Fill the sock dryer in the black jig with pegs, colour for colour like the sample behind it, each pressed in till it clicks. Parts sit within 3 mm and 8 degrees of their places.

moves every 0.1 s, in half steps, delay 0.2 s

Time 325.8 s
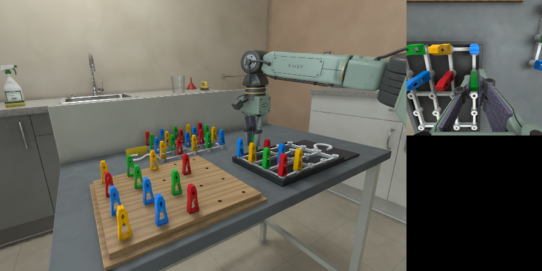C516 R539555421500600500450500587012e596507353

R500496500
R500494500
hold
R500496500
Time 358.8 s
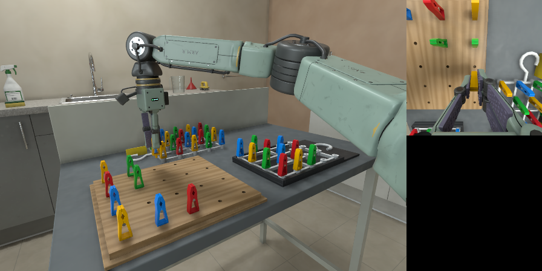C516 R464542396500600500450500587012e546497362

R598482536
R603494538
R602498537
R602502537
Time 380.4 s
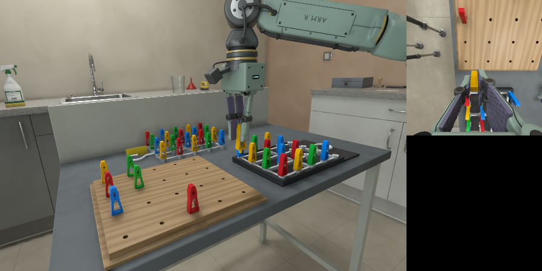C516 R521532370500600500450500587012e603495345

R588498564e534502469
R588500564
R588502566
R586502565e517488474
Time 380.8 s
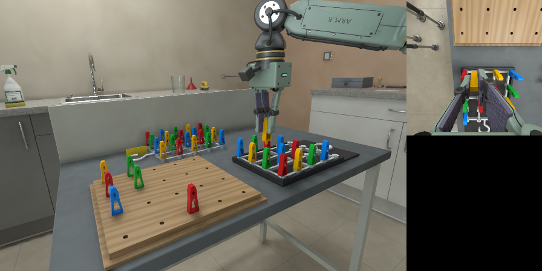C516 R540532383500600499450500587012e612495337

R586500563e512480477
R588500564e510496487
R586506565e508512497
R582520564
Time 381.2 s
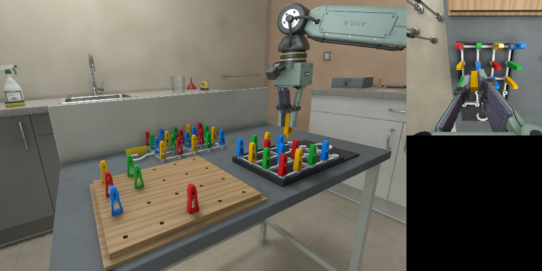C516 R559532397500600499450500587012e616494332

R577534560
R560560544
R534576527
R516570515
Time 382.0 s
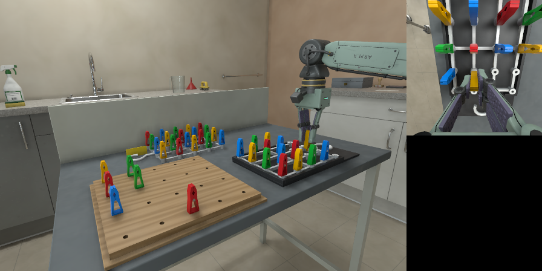C516 R579550412500600500450500587012e619505333

hold
R500506500
R501514498
R501524498
R500530500
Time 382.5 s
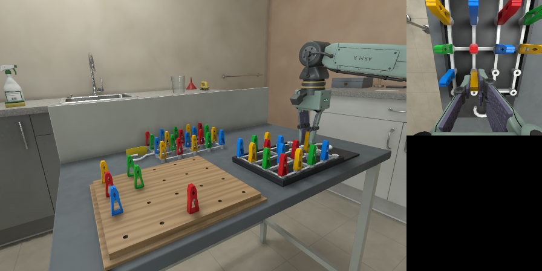C516 R579551412500600500450500587012e620505333

R500524500
hold
R500502500
R500494500
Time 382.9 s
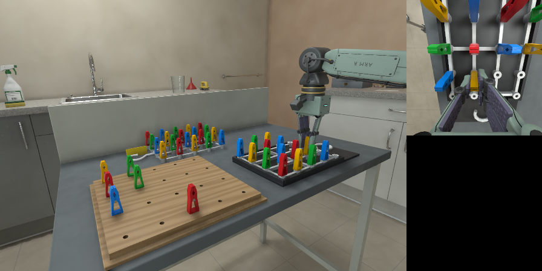C516 R579555412500600501450500587012e620507333

hold
R500494500
R500496500
hold
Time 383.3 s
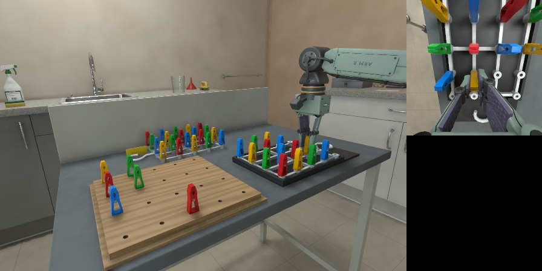C516 R579554412500600500450500587012e620507333

hold
R500502500
R500504500500500500521
R500504500
hold
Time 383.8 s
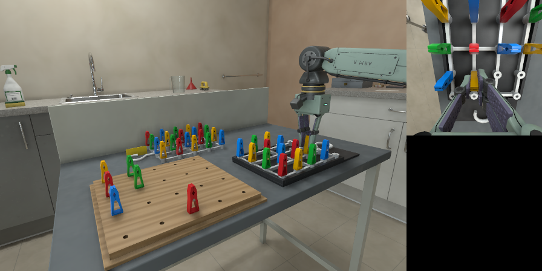C516 R579554412500600500450500587012e620507333

hold
hold
hold
hold
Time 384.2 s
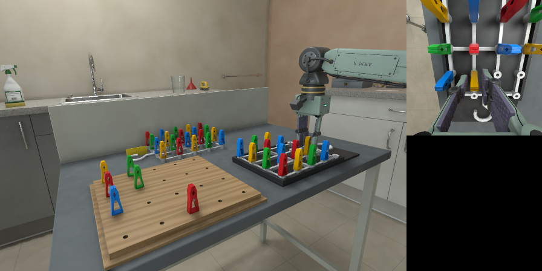C516 R579554412500600500450500587031e620507333

hold
R500476500
R494452498
R471432491
R447432481
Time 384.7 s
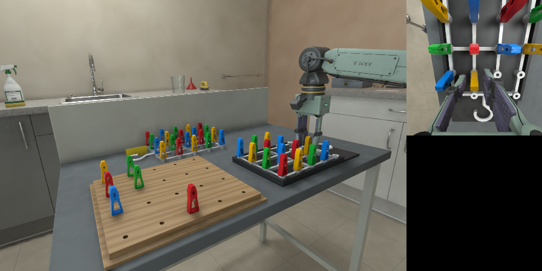C516 R579551412500600500450500587033e620505333

R421450472
R403474467
R394492463
R396498464
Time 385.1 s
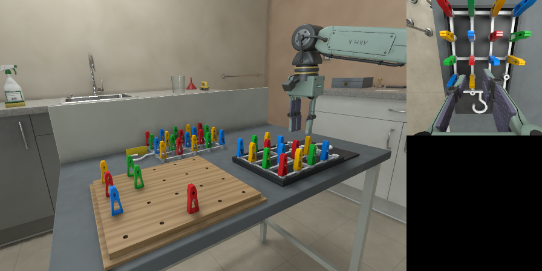C516 R569540409500600500450500587033e616499334

R396500464
R391500464
R392500463
R396500464
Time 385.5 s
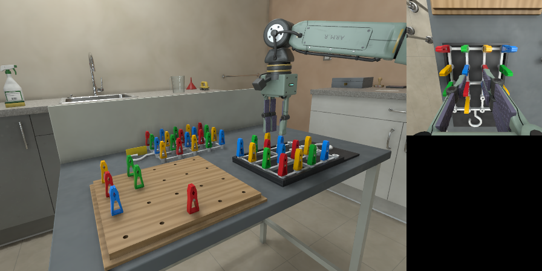C516 R547539401500600500450500587033e610497339

R396500464
R396500464
R394500463
R396500464
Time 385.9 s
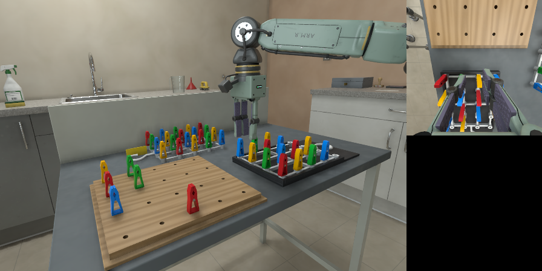C516 R525539393500600500450500587033e600494346

R396500464
R396500464
R396500464
R394500463
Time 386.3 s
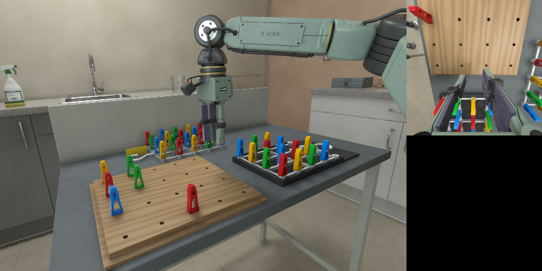C516 R502539386501600500450500587033e585491353

R398500465
R396500464
R396504464
R400508466
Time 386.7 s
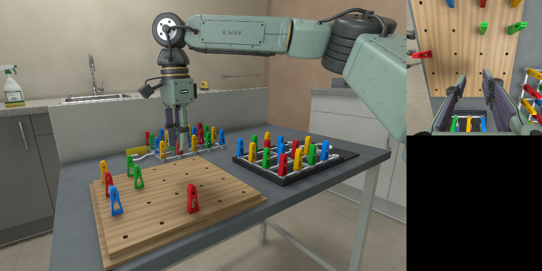C516 R480539378501600500450501587033e567489358

R423516473
R449520481
R477514493
hold
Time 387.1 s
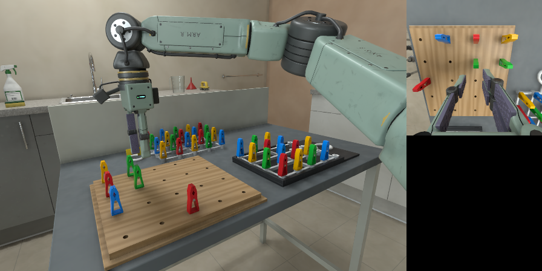C516 R460541371501600500450501587033e549490359

hold
hold
R500524500
R498546499
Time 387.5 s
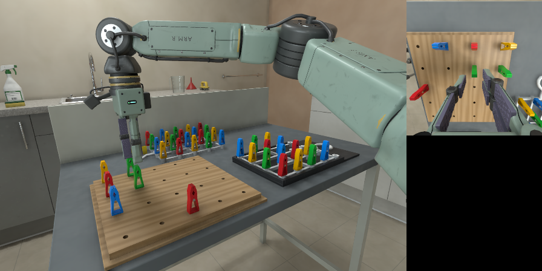C516 R457542370500600500450500587033e546490360

R500558500
R500552500500500500474
R500536500
R500520500
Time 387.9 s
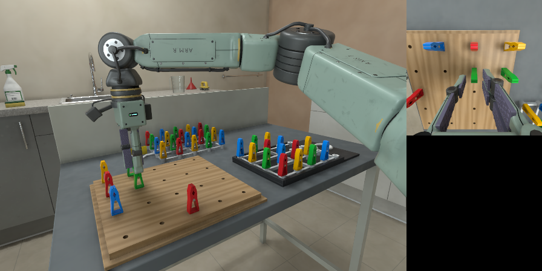C516 R457550370500600500450500587033e547494361

hold
hold
R500500500
hold
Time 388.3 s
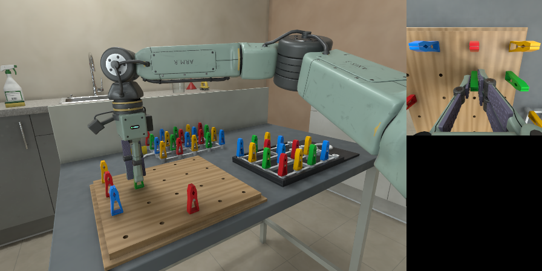C516 R457555370500600500450500587013e547496362

hold
hold
R500476500
R504448502
R517422507
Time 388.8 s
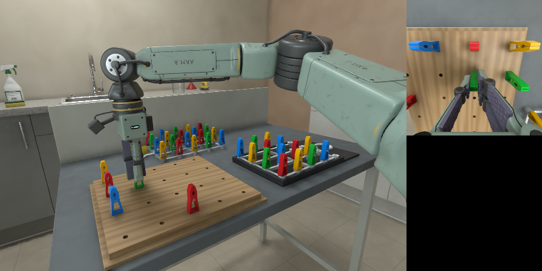C516 R457555370500600500450500587012e547496362

R534410516
R559422530
R581442540
R598468546500500500500
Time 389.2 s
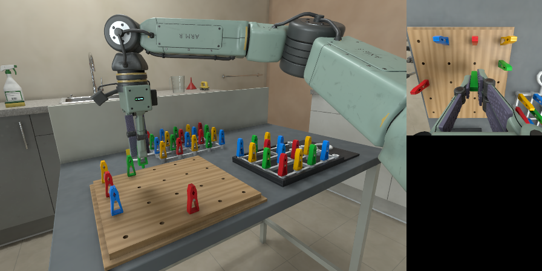C516 R462539372500600500450500587012e549490360

R602484546
R603496549
R604500551
R601502548
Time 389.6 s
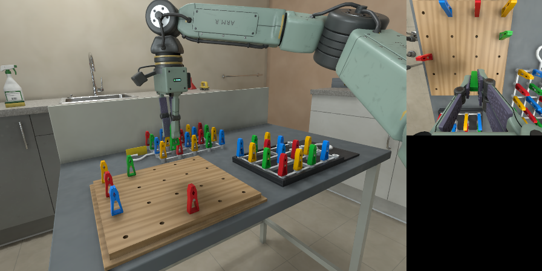C516 R482532382499600500450499587012e566487357

R603500549
R603500549
R603500550
R601500548
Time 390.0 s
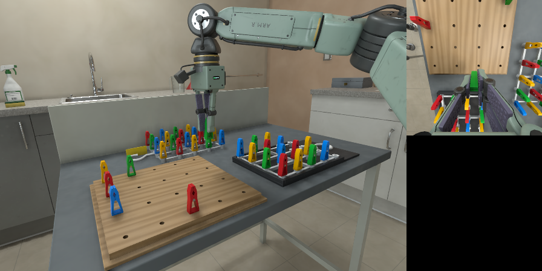C516 R507532393499600500450500587012e586491353

R603500549
R601500548
R603500550
R601500548
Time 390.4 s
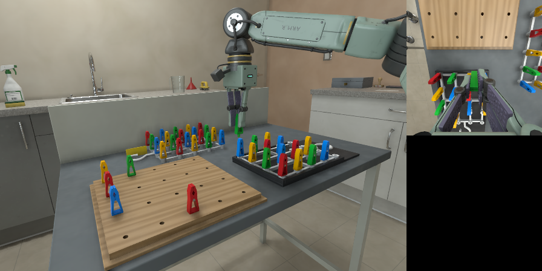C516 R526532402499600500450500587012e594493349

R601500548
R600502547
R603506549
R600518547
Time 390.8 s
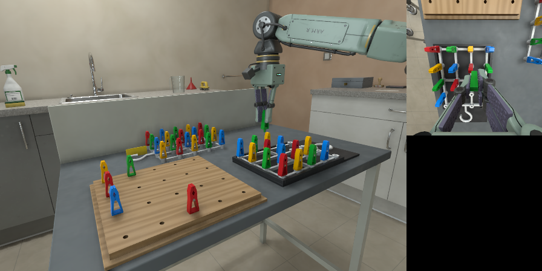C516 R548532413499600500450500587012e602495345

R592532544
R572558536
R547576523
R521570511
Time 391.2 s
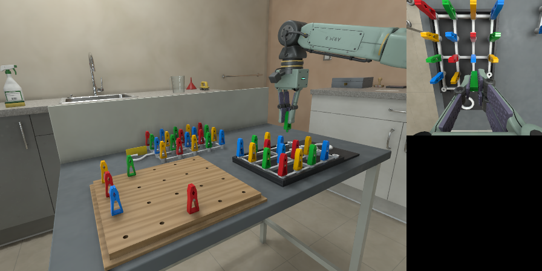C516 R569539423499600499450500587012e607500344

R506548502
R500524500
hold
hold
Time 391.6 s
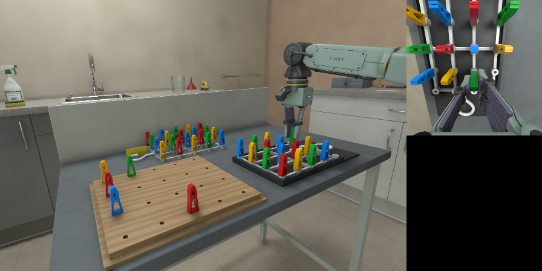C516 R572550424500600500450500587012e609505343

hold
R500506500
R500514500
R501524498
R501528498
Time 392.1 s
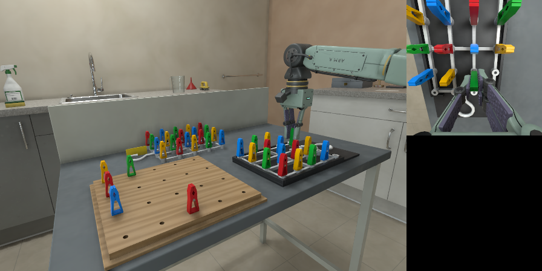C516 R572551424500600500450500587012e609506343

R500524500
hold
R500504500
R500496500
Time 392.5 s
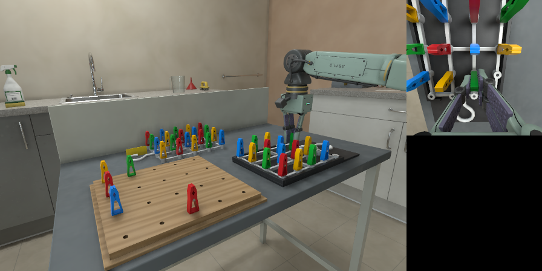C516 R572555424500600501450499587012e610508343

R500494500
hold
hold
hold
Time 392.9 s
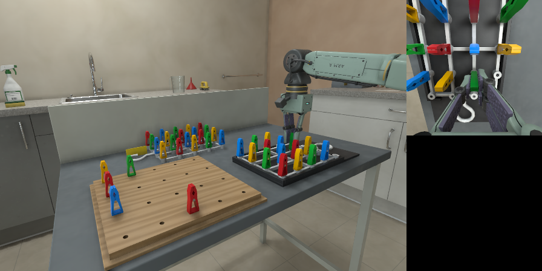C516 R572554424500600500450500587012e610507343

R500500500
R500502500500500500522
hold
hold
hold
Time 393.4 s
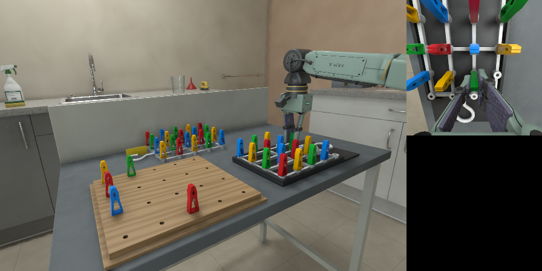C516 R572554424500600500450500587013e610507343

hold
hold
hold
hold
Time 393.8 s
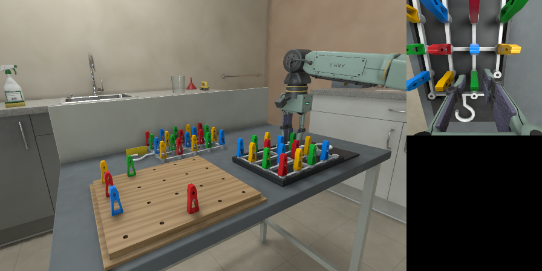C516 R572554424500600500450500587034e610507343

R500478500
R497454497
R480436479
R462432461
R444448442
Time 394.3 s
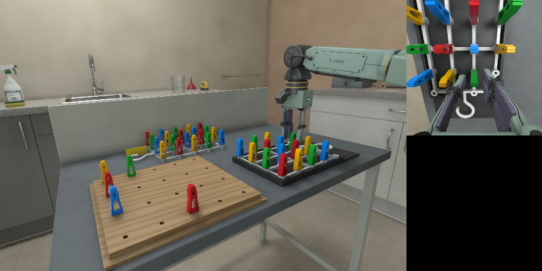C516 R572550424500600500450500587034e609505343

R431472431
R423492423
R421498423
R421500423
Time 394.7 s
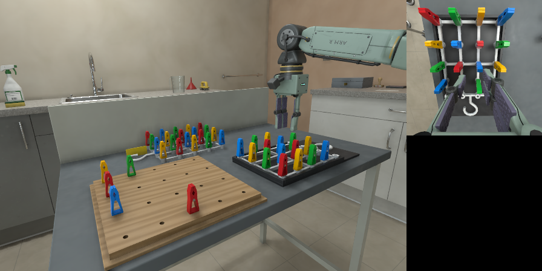C516 R561539413500600501450499587034e611499340

R421500423
R421500423e491482501
R421502423
R421500424
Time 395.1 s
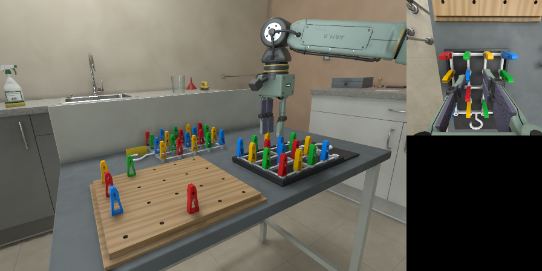C516 R545539397500600501450499587034e611497338

R421500423
R423500423
R421502423
R420500422
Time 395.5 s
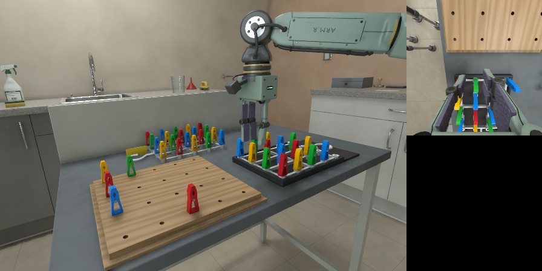C516 R529539380500600501450500587034e608493340

R420500422
R421500423e446504538
R421502423e442510541
R422504425e433500537
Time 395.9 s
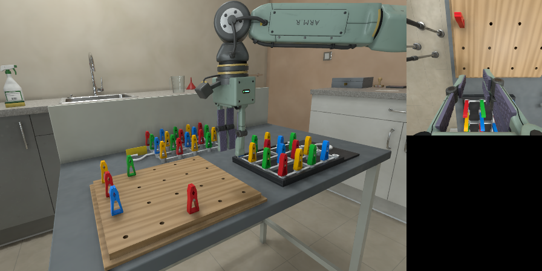C516 R512539364500600501450500587034e599488344

R428508427e430512540
R444514442e441520534
R462520465
R482514482
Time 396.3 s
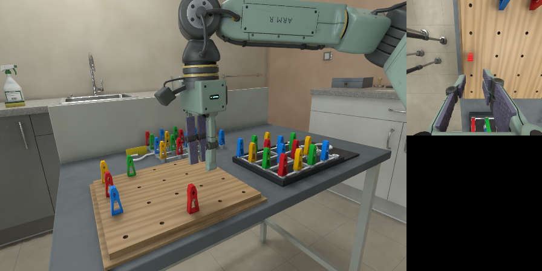C516 R496539348500600501450500587034e585489353

hold
hold
hold
R501522503
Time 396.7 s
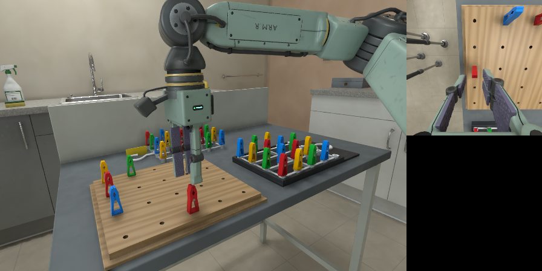C516 R491542343500600500450500587034e580491355

R501546503
R502560501
R500554500500500500473
R500536500
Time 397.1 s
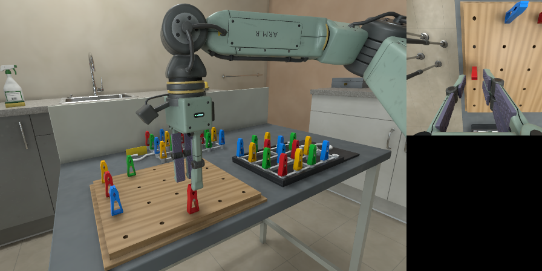C516 R491547343500600500450500587034e580493356

R500518500
R500506500
hold
hold
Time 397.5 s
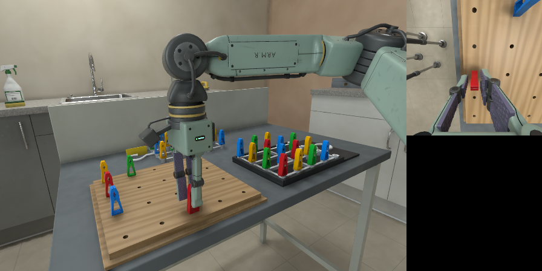C516 R491555343500600500450500587021e580496357

hold
hold
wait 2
R500478500
R501452503
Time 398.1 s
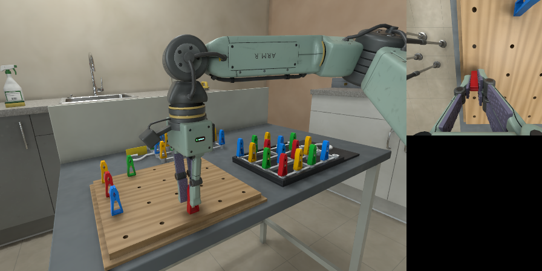C516 R491555343500600500450500587012e580496357

R511426511
R521416524
R537422547
R550440563
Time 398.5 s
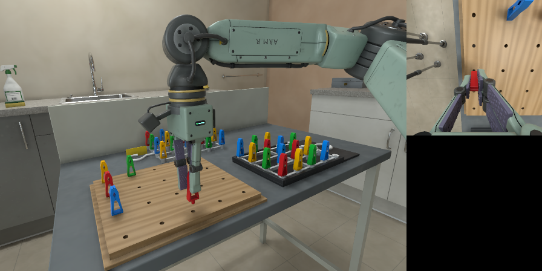C516 R492544345500600500450500587012e583491354

R561462579
R566480583
R569494586
R567500584
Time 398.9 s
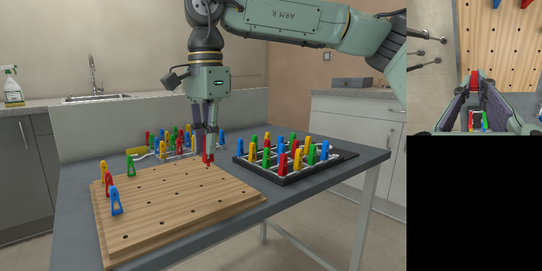C516 R501533356499600500450500587012e590491351

R567502584
R567502584e531490476
R569502586e528484475
R567500584
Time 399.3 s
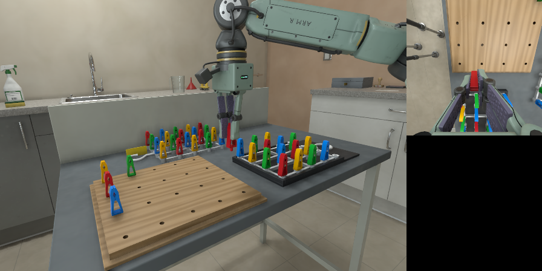C516 R516532374499600499450500587012e599496348

R567500585
R567500585
R569500586
R569500586
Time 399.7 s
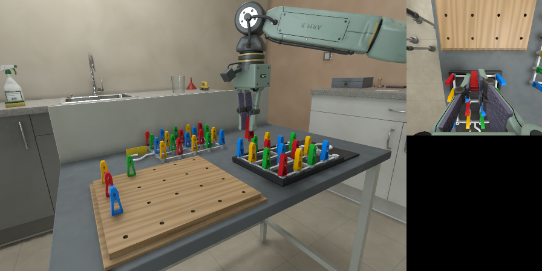C516 R530532392499600499450500587012e603496345

R565500585
R565502585
R565504585
R567508585
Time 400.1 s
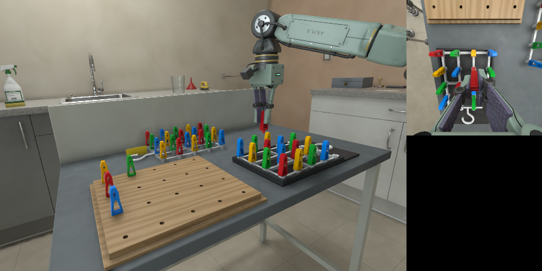C516 R545532410499600499450500587012e602498346

R565520585
R559536578
R543558559
R524576536
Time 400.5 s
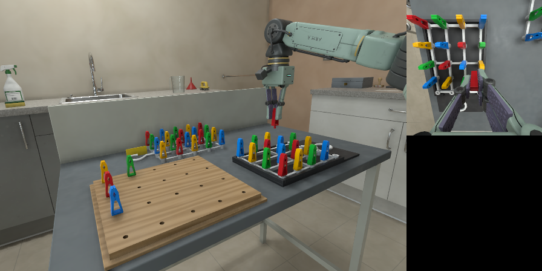C516 R559534428499600499450501587012e597499350

R510568517
R502548505
R498520499
R498508499
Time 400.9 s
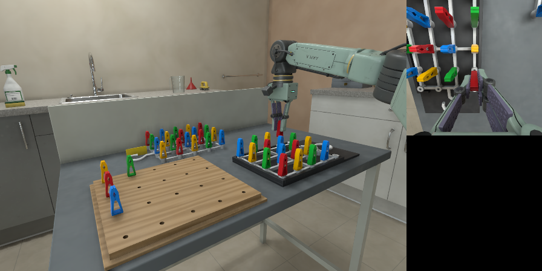C516 R566548436500600500450500587012e595506353

hold
R500500500
R500500500
R500506500
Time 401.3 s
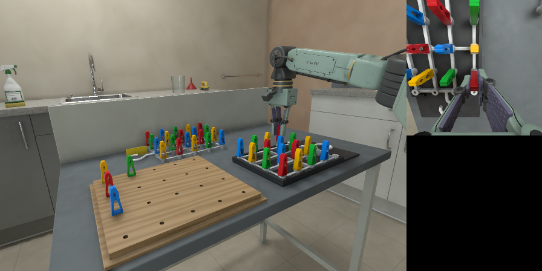C516 R565551436500600500450500587012e596507353

R500514500
R500524500
R500528500
R500524500
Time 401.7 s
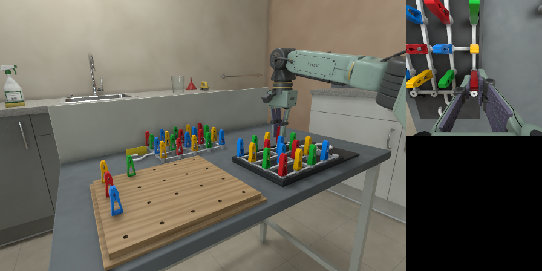C516 R565553436500600500450500587012e596508353

hold
R500502500
R500494500
hold
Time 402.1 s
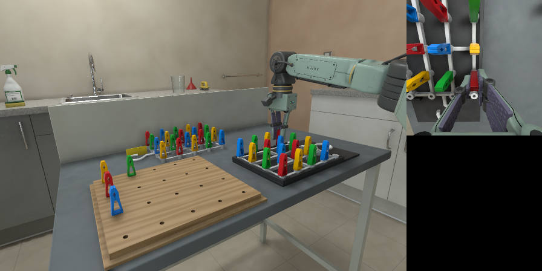C516 R565555436500600501450499587012e597509353

R500494500
R500496500
hold
hold
